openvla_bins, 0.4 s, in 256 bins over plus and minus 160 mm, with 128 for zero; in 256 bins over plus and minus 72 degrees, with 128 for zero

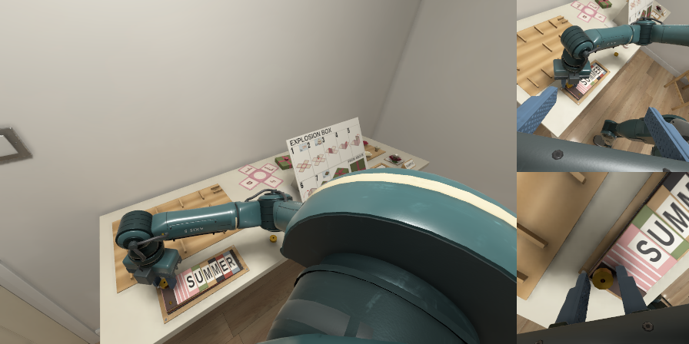R -245 287 520, 0 82 57, 99 7 -10, 34. L -280 153 188, 46 13 88, 87 16 -47, 110. Base. Camera 570, 0 -82 -57

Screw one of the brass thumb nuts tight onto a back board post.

128 128 127 128 77 93 78 128 128 128 128 128 128 255 128 128 128
